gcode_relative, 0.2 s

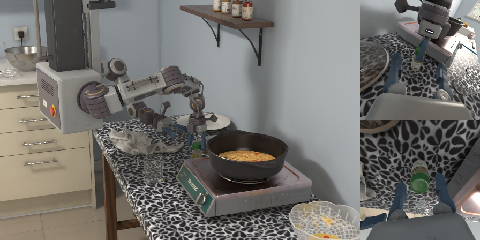R 466 -173 101, 0 0 -100, 32 -95 0, 60. L 436 -79 133, 38 -91 -17, -92 -39 0, 72. Base. Camera -585 -1857 869, 47 82 -32, 87 -50 0

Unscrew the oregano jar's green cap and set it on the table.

T1 G91 G1 X0.0 Y0.0 Z0.0 A0.0 B0.0 C0.0 S19.7
